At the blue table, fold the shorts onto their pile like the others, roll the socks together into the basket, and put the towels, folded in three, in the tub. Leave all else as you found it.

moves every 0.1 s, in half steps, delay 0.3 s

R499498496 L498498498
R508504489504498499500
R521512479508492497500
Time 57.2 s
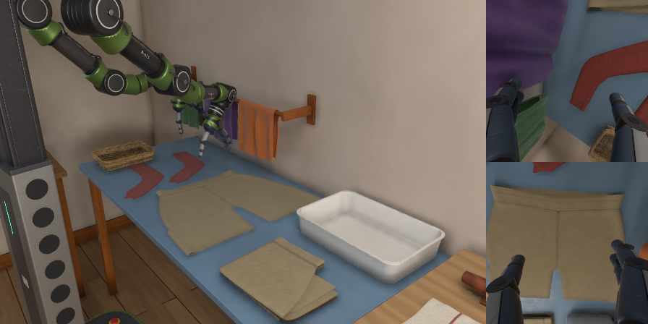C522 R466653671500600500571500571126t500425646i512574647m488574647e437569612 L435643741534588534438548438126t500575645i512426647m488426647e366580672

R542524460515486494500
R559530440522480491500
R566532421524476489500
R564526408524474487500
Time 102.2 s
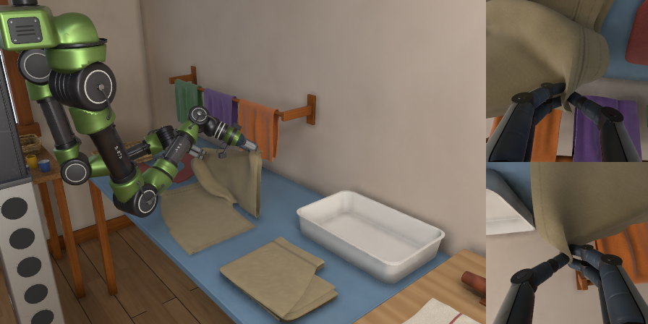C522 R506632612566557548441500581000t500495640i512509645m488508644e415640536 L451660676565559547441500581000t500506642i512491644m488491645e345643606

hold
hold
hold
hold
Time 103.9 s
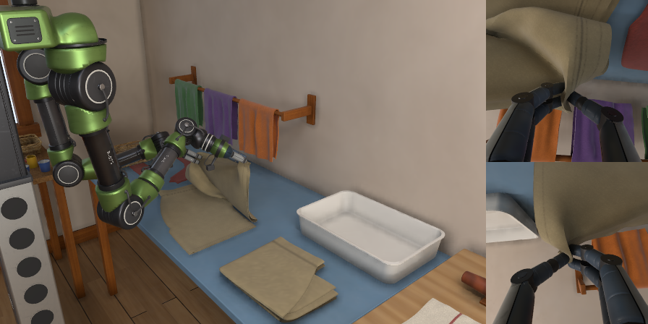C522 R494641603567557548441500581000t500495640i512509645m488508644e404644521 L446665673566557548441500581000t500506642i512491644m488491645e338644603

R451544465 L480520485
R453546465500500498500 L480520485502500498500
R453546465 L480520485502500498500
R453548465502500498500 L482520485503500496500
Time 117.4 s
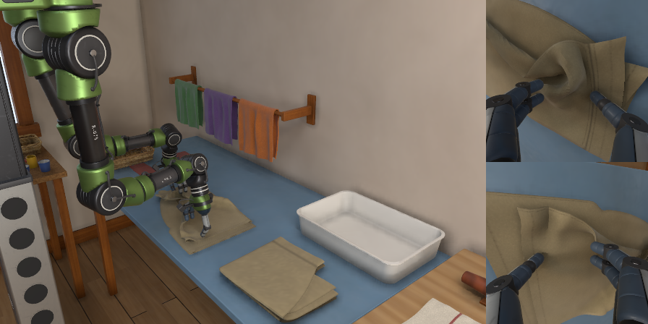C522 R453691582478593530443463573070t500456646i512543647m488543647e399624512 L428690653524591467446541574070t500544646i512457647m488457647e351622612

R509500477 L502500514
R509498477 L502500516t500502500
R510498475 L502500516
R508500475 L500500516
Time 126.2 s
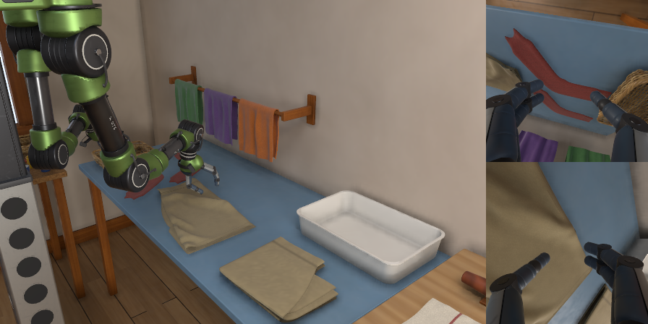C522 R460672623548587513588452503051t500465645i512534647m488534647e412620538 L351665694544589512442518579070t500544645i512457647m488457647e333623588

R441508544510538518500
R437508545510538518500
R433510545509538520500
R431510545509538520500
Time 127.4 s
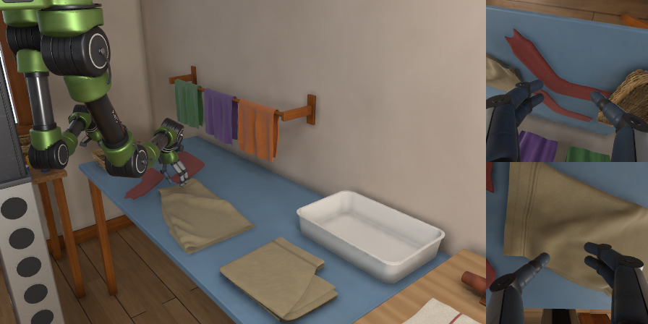C522 R424677647519598501578486438052t500465645i512534647m488534647e408615551 L351665694544589512442518579070t500544645i512457647m488457647e333623588

R424500535506528525500
R439500528505522521500
R453498519504516517500
R473500508
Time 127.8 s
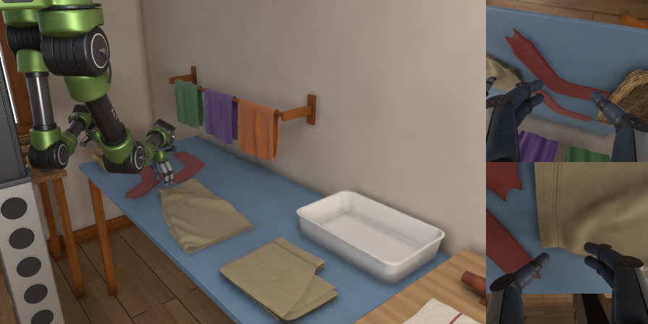C522 R410678655504600503565499424052t500465645i512534647m488534647e406614555 L351665694544589512442518579070t500544645i512457647m488457647e333623588

R488498502501504504500
hold
R498498498
hold
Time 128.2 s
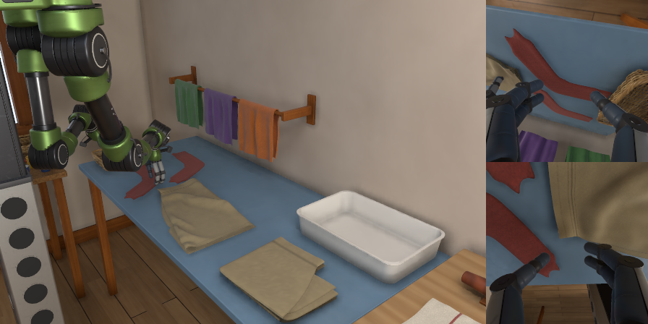C522 R403678658497600504559505420052t500465645i512534647m488534647e405613556 L351665694544589512442518579070t500544645i512457647m488457647e333623588

hold
hold
R501498496 L499498496
R503498496 L499498494
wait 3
B501500500
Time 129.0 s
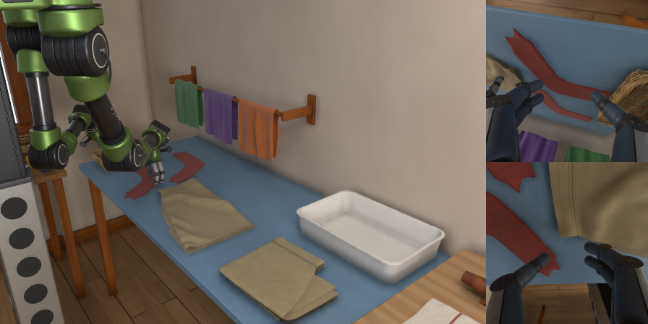C522 R403678658497600504559505420052t500465645i512534647m488534647e405613556 L351665694544589512442518579070t500544645i512457647m488457647e333623587

B509497500
B522491500
B534486500
B539484500
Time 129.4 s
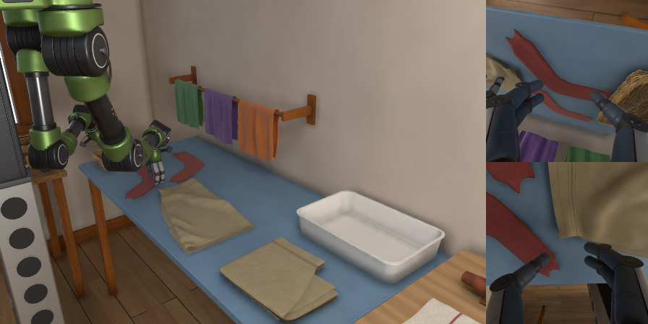C522 R404678658497600504559505420052t500465645i512534647m488534647e406613556 L351665694544589512442518579070t500544645i512457647m488457647e334623588

B536486500
B525490500
hold
hold
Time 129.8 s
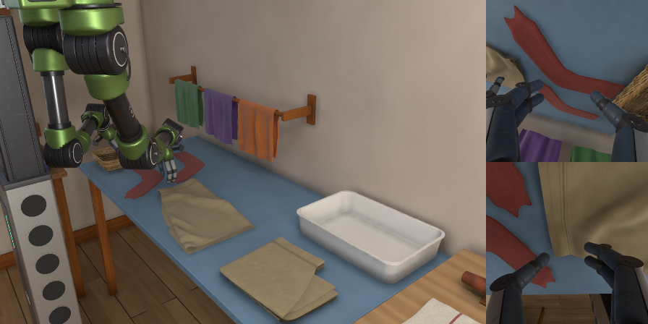C522 R421678662496600504559505419052t500465645i512534647m488534647e421613560 L368665698543589512442518579070t500544645i512457647m488457647e349623591

hold
hold
hold
hold
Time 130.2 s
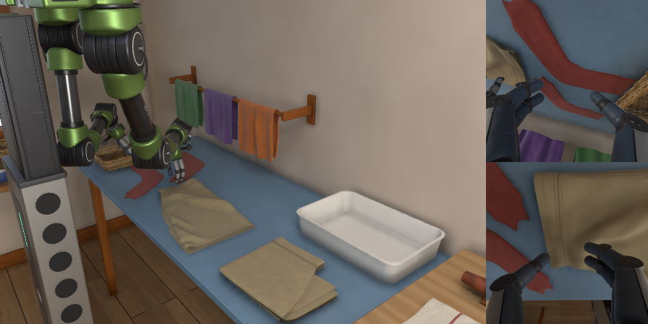C522 R421678662497600504559505420052t500465645i512534647m488534647e423614560 L369665698544589512442518579070t500544645i512457647m488457647e352623591

hold
hold
hold
hold
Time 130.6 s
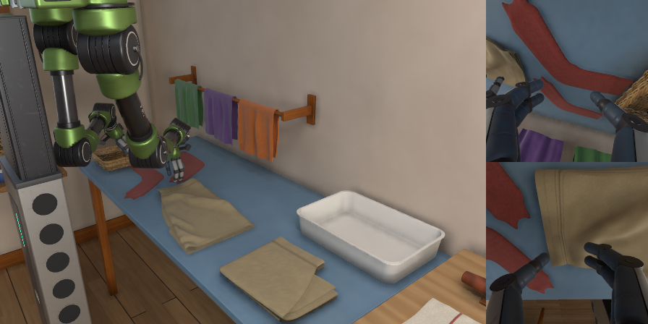C522 R423678663496600504559505420052t500465645i512534647m488534647e424613561 L370665699544589512442518579070t500544645i512457647m488457647e352623592

hold
hold
R501504506498500500500t500497500i500503500m500503500
R498510514496500497500
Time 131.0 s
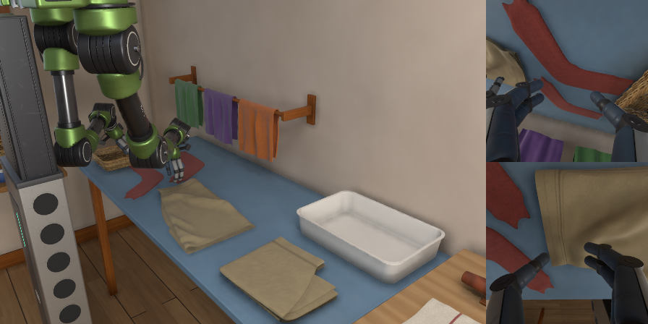C522 R422678662497600504559505420052t500465645i512534647m488534647e424613561 L369665698544589512442518579070t500544645i512457647m488457647e352623592

R497518524493500495500
R496524528491500493500
R496528530491500491500
R496530526491500491500
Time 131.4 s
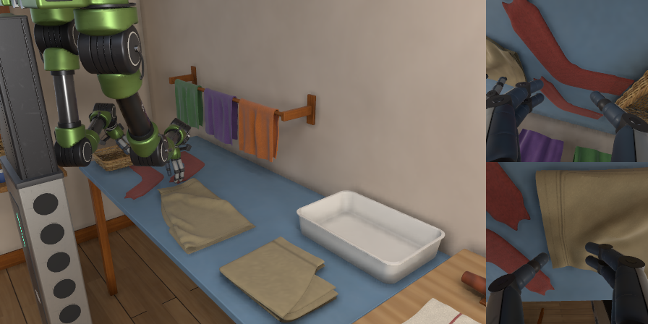C522 R422680664498600502559503419056t500463645i512536646m488536647e424611564 L370665698544589512442518579070t500544645i512457647m488457647e352623592

R497532520491500493500
R498532512491500493500
R499534504
R500534500497500495500
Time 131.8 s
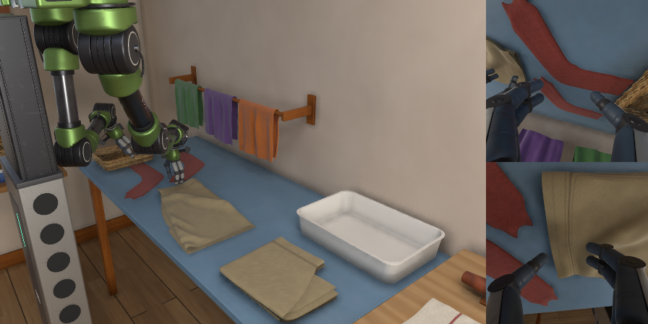C522 R422685669503600496559495420057t500462645i512536646m488536646e423604575 L370665699544589512442518579070t500544645i512457647m488457647e352623592

R500534498
R500532498
R498528498
R498520498
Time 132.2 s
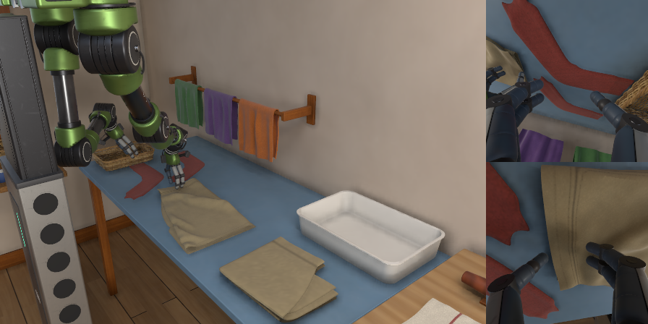C522 R422692670506600492559490420057t500462645i512536646m488537646e423598582 L370665698544589512442518579070t500544645i512457647m488457647e352623592

hold
R501506494t500498501
hold
Rt500496501
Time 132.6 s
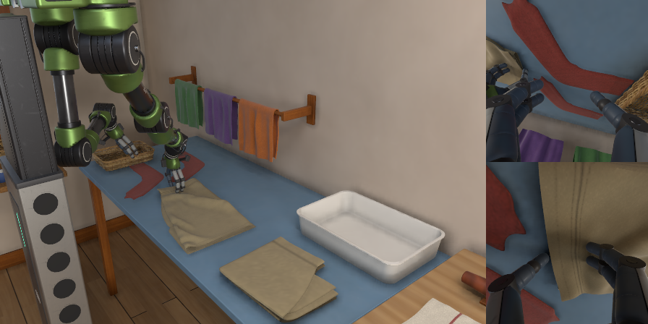C522 R421695671505600493559491420055t500464644i512537647m488537647e423592588 L370665698544589512442518579070t500544645i512457647m488457647e352623592

Rt500496501
hold
R501506494t500495502e500468526
R501506492494502497500t500498501e500448540
R503506490495502495500t500502501i500497500m500497500e498466528
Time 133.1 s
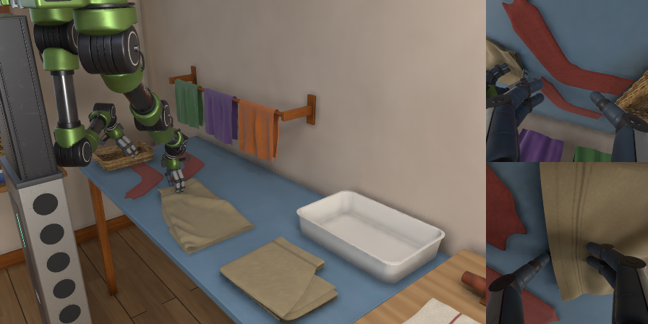C522 R421695671505600493559492420055t500465645i512537647m488537647e423592588 L370665698544589512442518579070t500544645i512457647m488457647e352623592

R504506486t500507499i500493499m500493499e497508495
R506506485495500495500t500514497i500488498m500488498e497526479
R507506481t500517496i500486498m500486498e498522484
R505504482494500497500t500520495i500484497m500484497e499506496
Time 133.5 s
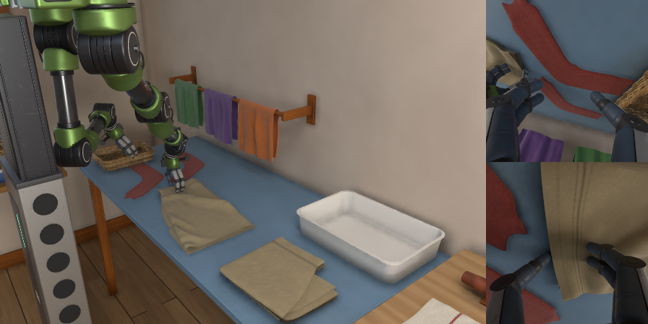C522 R421695671506600492559490420052t500466645i512535646m488535646e423587592 L370665698544589512442518579070t500544645i512457647m488457647e352623592

R504500486494500497500t500514497i500487498m500487498e498496502
R501500490t500507499i500491499m500491499e497492506
R501500490496500497500t500501501i500495500m500495500e499490508
R501500490497500495500t500496503i500499501m500500501
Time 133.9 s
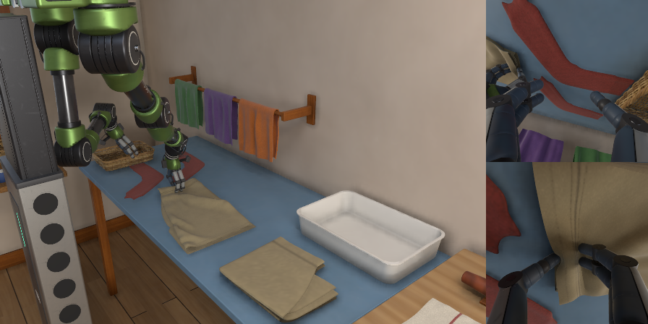C522 R423696670507599490559487420018t500486640i512521644m488521644e423590590 L370665698544589512442518579070t500544645i512457647m488457647e352623592

R501500490497500495500t500492504i500502502m500502502
R502500488497500495500t500490504i500505502m500505502
R502498488496502497500t500494503i500503502m500504502e498486514
R502500488t500494502m500502501
